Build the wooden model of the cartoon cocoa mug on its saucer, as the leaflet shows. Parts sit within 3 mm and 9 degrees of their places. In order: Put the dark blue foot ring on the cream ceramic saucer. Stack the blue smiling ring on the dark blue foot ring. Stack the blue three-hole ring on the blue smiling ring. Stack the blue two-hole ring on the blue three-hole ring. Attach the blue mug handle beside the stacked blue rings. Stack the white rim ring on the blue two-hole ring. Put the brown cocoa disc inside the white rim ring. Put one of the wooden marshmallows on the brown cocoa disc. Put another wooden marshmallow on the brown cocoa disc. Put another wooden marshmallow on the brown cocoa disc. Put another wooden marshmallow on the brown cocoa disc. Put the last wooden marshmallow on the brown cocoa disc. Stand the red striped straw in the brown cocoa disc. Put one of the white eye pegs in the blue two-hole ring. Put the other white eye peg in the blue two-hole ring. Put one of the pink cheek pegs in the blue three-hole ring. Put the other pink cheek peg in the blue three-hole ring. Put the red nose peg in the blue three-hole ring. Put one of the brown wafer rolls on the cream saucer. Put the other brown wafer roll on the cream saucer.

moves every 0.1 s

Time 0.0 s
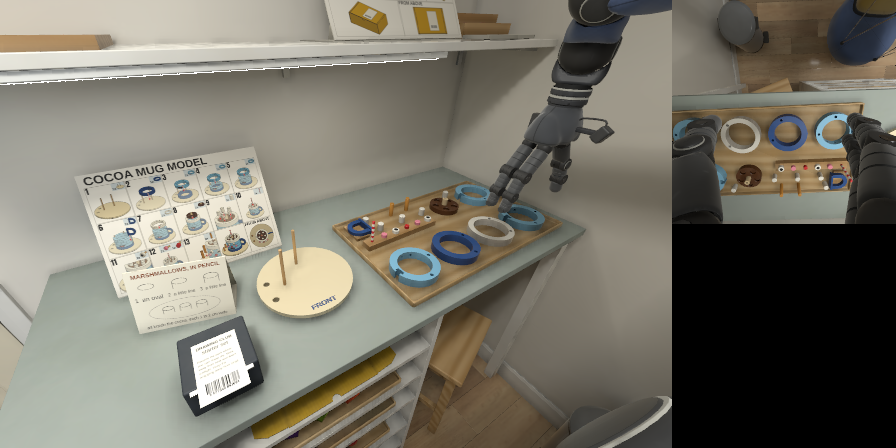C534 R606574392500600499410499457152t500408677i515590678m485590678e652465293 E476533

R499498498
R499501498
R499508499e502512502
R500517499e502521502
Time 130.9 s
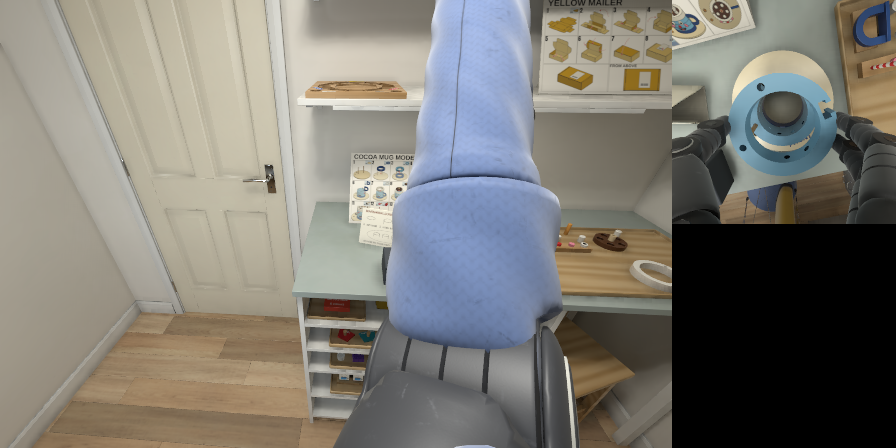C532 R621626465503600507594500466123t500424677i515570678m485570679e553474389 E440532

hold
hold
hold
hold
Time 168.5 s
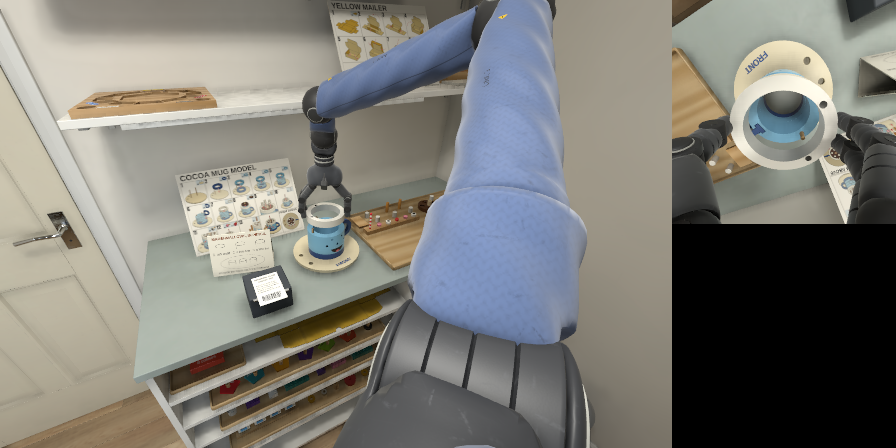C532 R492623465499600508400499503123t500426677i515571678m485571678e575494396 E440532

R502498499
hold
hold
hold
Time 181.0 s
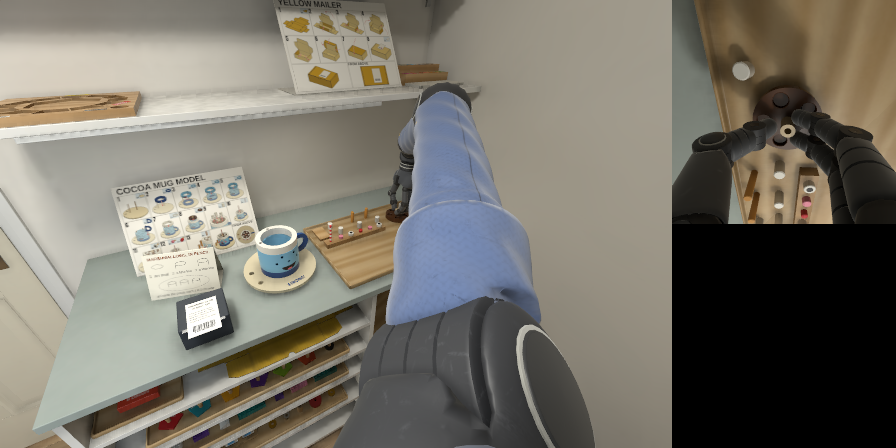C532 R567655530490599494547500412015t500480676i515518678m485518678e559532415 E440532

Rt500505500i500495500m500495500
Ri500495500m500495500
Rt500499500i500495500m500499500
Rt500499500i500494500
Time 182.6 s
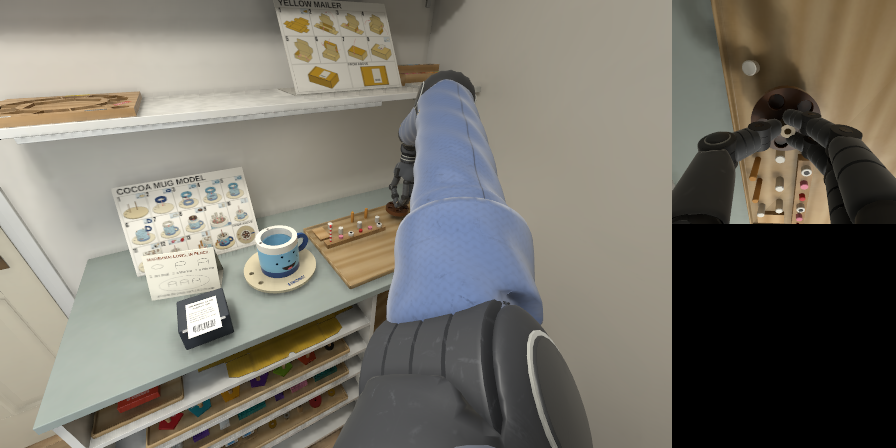C532 R567647530490599495547500412001t500486675i515507677m485514678e559527414 E440532

hold
R499496496m500484493
R498490491500501500500
R498483486500502500500
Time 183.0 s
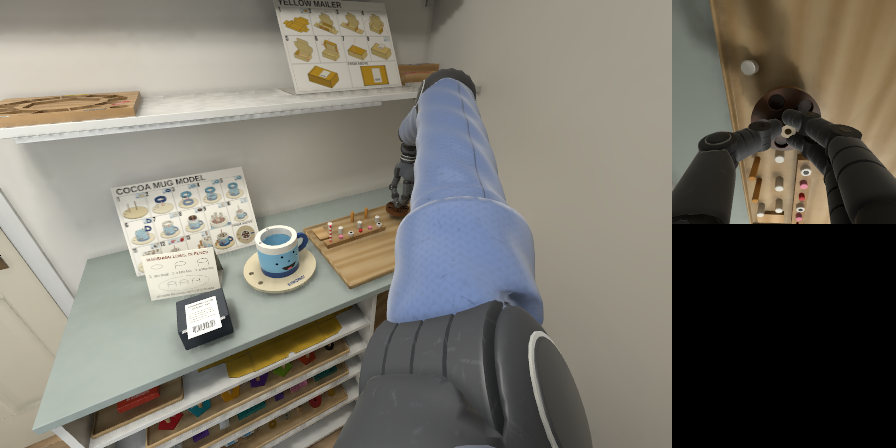C532 R567647529490599494547500412001t500487675i515507676m485514678e559525413 E440532

R497482480500503500500
R496485476500504500500
R497488475500505499500e503481493
R497488475499504499500e501482493
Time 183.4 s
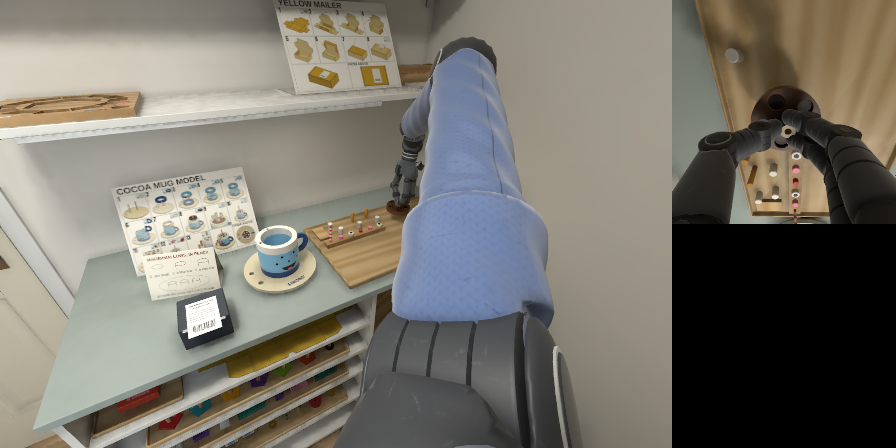C532 R566641521490599496541501409001t500487675i515507676m485514678e563511408 E440532

R496488471499505500500e505481491
R496489466499507500500e510479487
R495488462499508499500
R494487459499509499500
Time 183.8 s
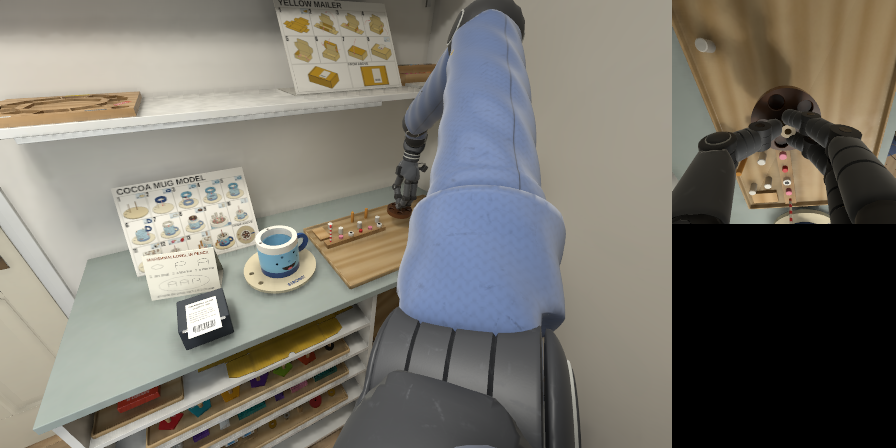C532 R565637507490599497532500405001t500487675i515507676m485514678e568497400 E440532

R491486453499510500500
R489487449498511500500
R486487445498514499500
R483487442498515499500
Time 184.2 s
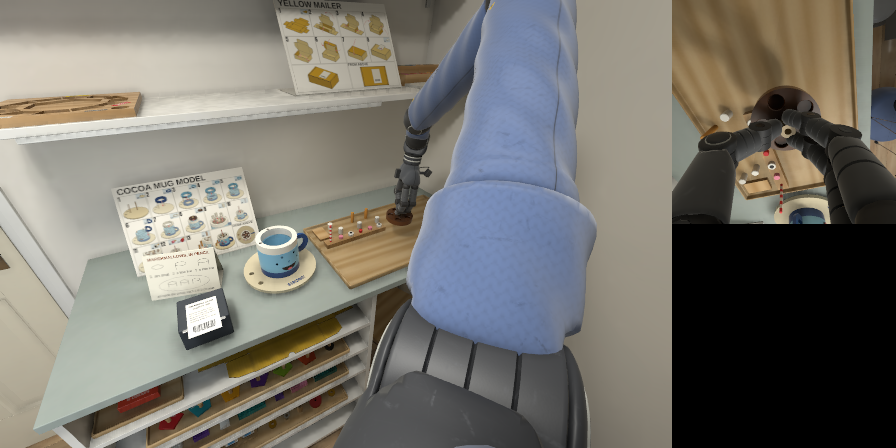C532 R560632486490600498514499401001t500487675i515507676m485514678e576482388 E440532

R479487440498517500500
R476487441498518500500
R471488443498519500500e514484477
R466489446498520500500
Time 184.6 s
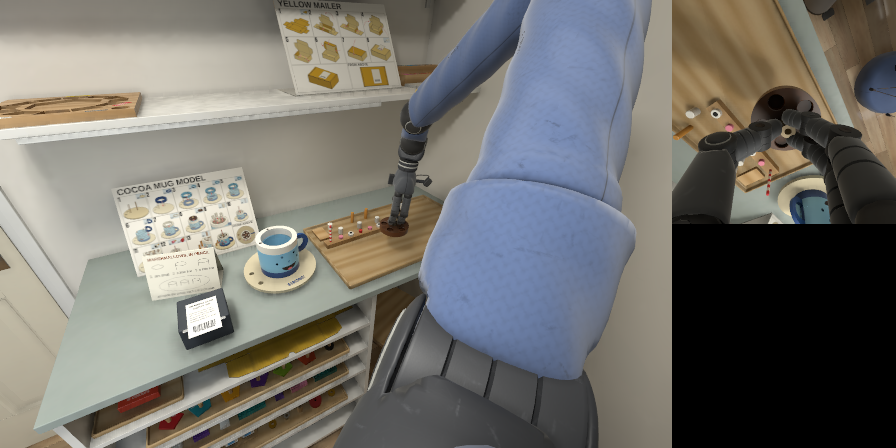C532 R550627461490600500487498401001t500487675i515507676m485514678e585470374 E440532

R461489450498521500500
R456489454498522500500
R452490461499522500500e503499497
R447491466499522501500e498502504
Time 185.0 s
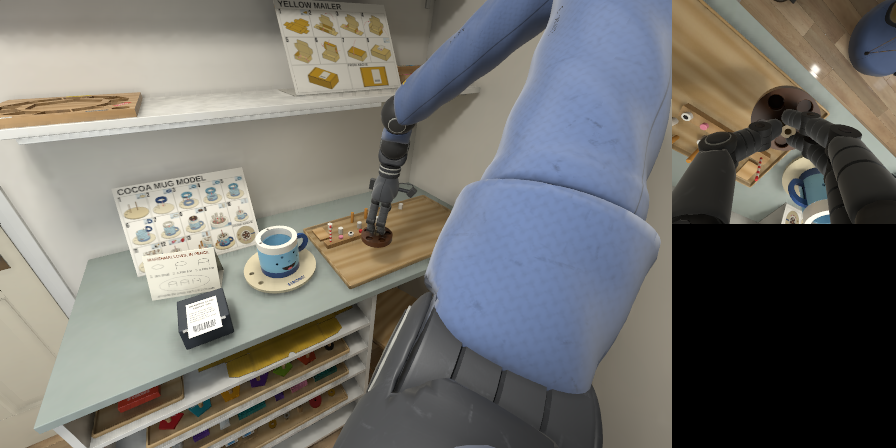C532 R532624441491600502455498411001t500487675i515507676m485514678e589466367 E440532

R443492474498522501500
R440492481498523501500
R438494488499522501500
R437493495499521501500e477514528
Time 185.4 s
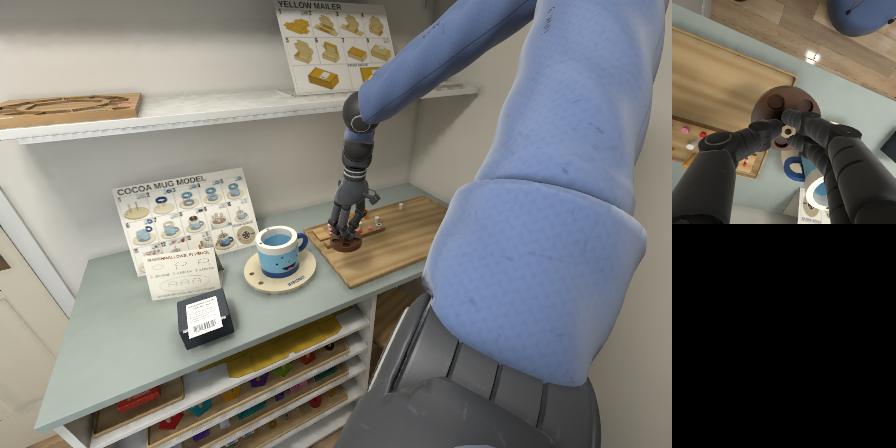C532 R507621433492600504428497430001t500487675i515506676m485514678e584469373 E440532

R437494500499520502500e470514530
R437495505500519502500e466514530
R439496509500518502500e464516530
R442497512500516502500e471527533
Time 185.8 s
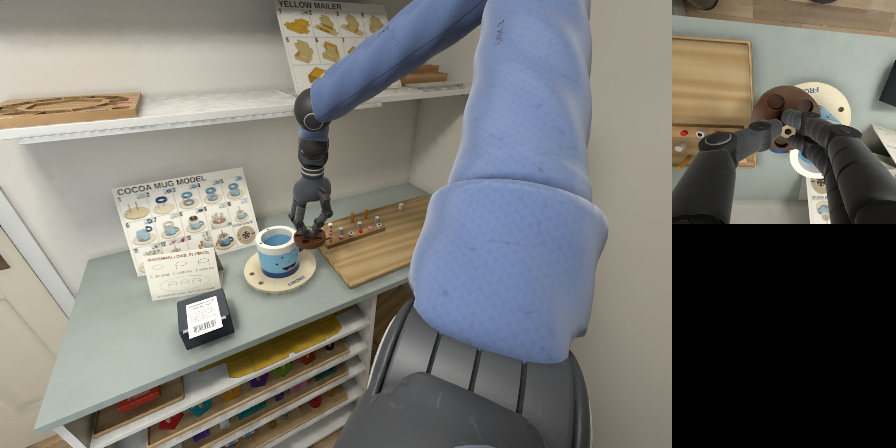C532 R480621435492600505411495454001t500487675i515506676m485514678e569474385 E440532

R447497515500515502500e474529532
R452497516500514502500
R462497513500510502500t500516493i500492497m500483493
R474497508500506502500
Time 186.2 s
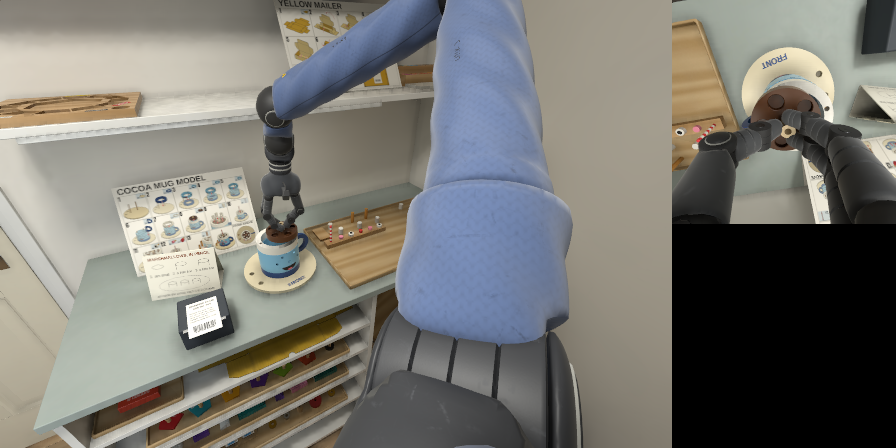C532 R459621441492600506404494472000t500487675i515507676m485514678e555481394 E440532

R488497503501503501500
R497497500501501501500
hold
hold
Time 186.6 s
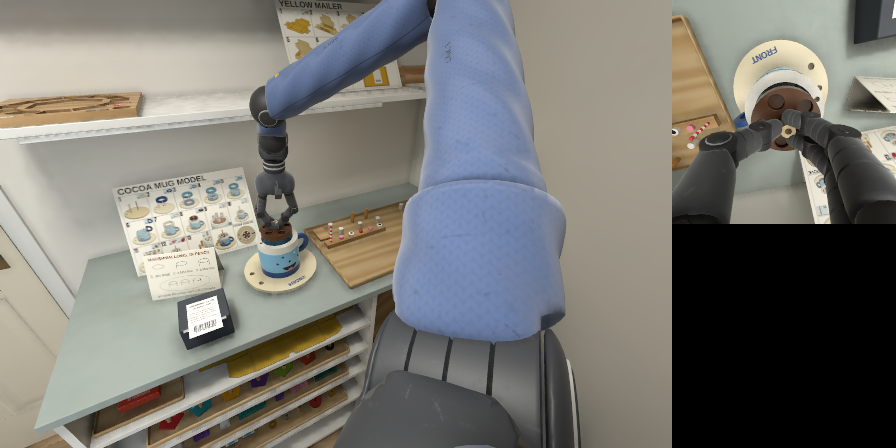C532 R455620442492599506403493475000t500487675i515507677m485514678e553481395 E440532

hold
hold
hold
R501498499
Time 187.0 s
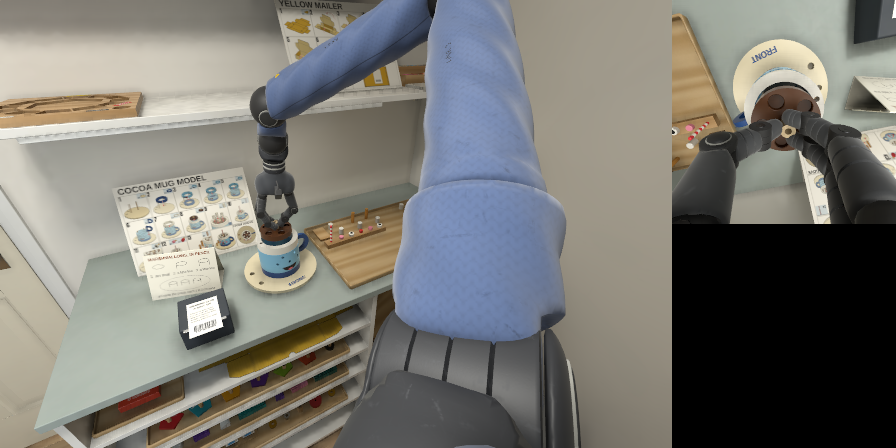C532 R455620442491599506403493475000t500487675i515507677m485514678e553481395 E440532

hold
R501498499
hold
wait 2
R501500498
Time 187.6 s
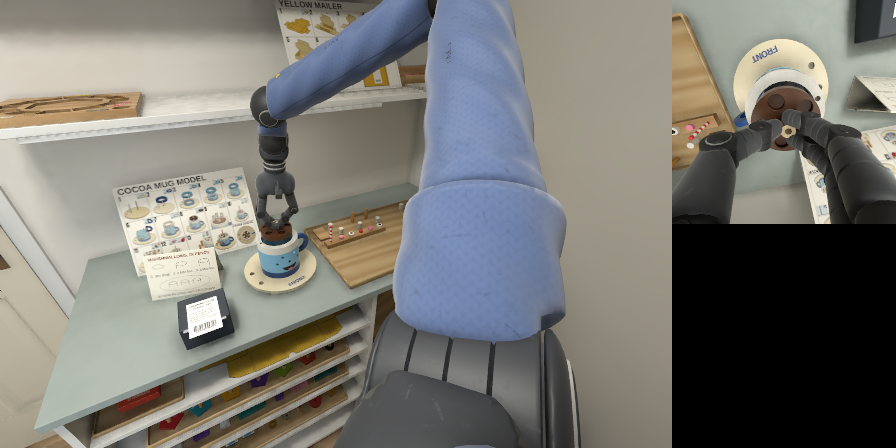C532 R456621443491599506403493475000t500487675i515507677m485514678e553481395 E440532

R501502497
R500503497500501500500
R500503497499501500500
R500503497
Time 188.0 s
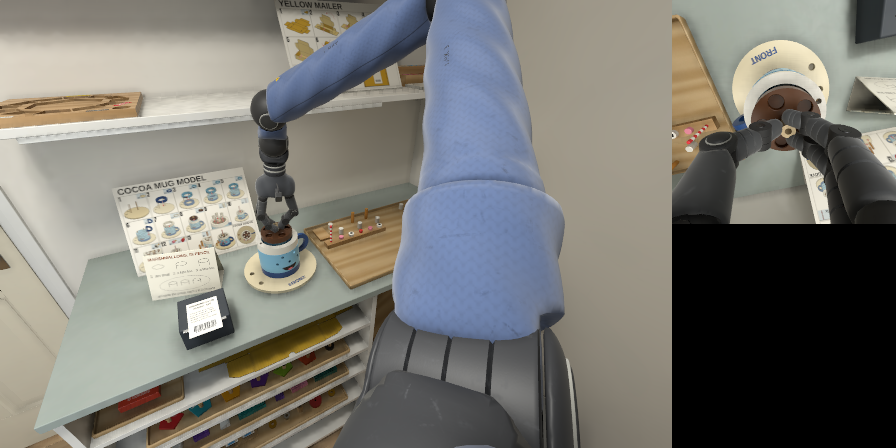C532 R456623442492599505403493476000t500487675i515507677m485514678e552482396 E440532

R501502497
R501502498
R501503498
R500503498
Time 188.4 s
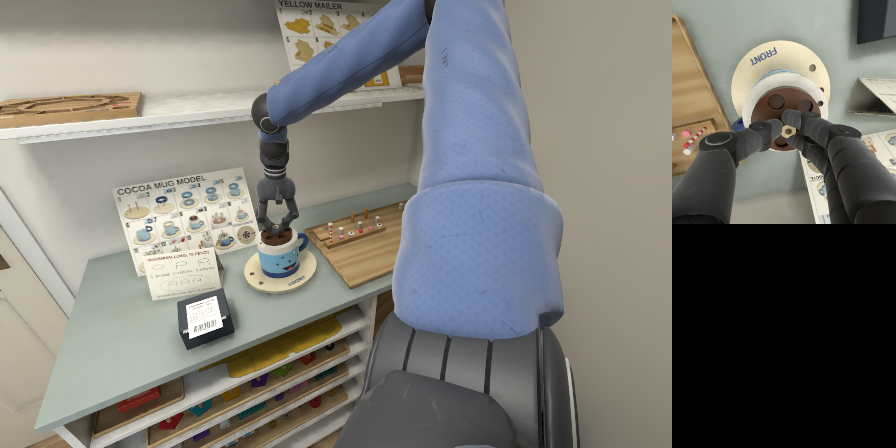C532 R456624442491599505403493476000t500487675i515507677m485514678e552483397 E440532

R500503499
R500503499
R501503498
R501503498
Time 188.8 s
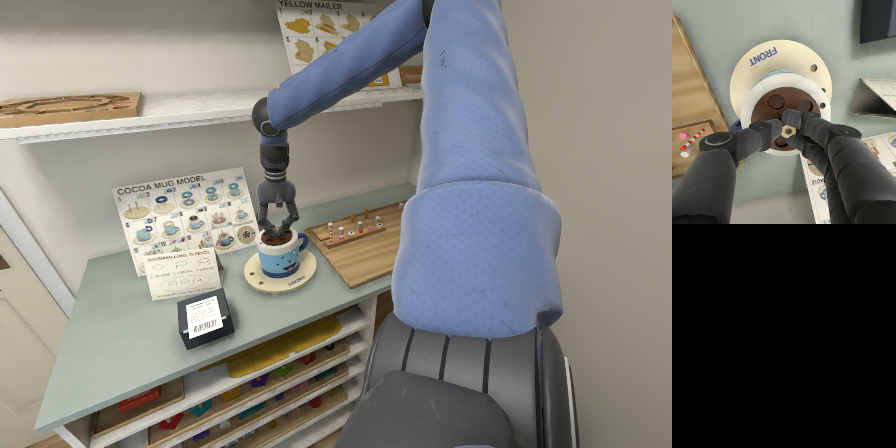C532 R456627442492600505403493476000t500487675i515507677m485514678e552485398 E440532

R500502498
R500502498
R500503499
R500503499
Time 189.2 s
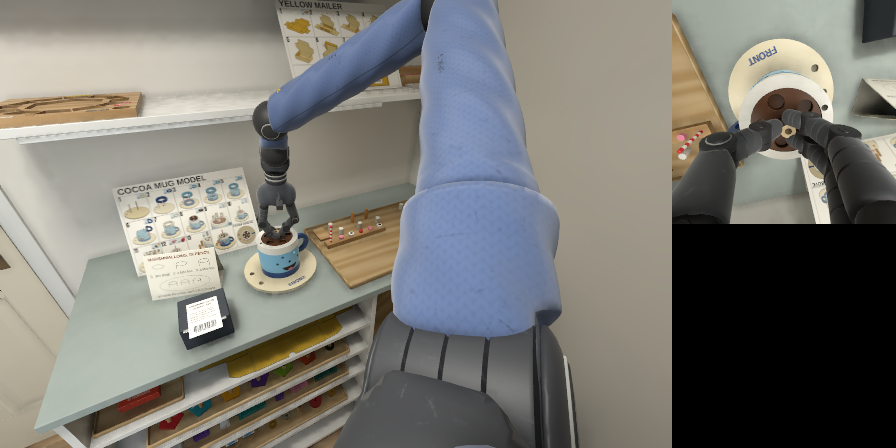C532 R456629442492600505403493476000t500487675i515507677m485514678e551486398 E440532

R500502498
hold
hold
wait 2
R501499499
